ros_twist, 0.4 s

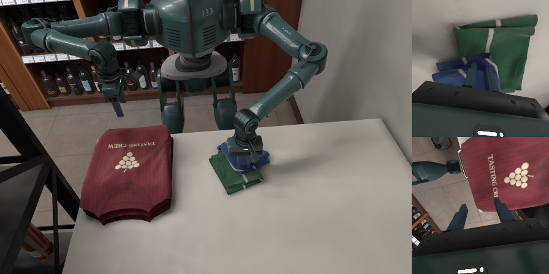R 352 -255 1000, -1 -1 -100, 100 1 -1, 60. L 496 152 819, 1 0 -100, 0 -100 0, 18. Base. Camera 1148 46 1678, -68 -2 -73, 4 100 -6

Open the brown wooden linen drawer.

right_twist: {linear: {x: 0.000, y: 0.000, z: 0.000}, angular: {x: 0.00, y: 0.00, z: 0.00}}
right_gripper: {position: 0.060}
left_twist: {linear: {x: 0.000, y: 0.000, z: 0.000}, angular: {x: 0.00, y: 0.00, z: 0.00}}
left_gripper: {position: 0.018}
cmd_vel: {linear: {x: -0.257, y: 0.022}, angular: {z: 0.000}}
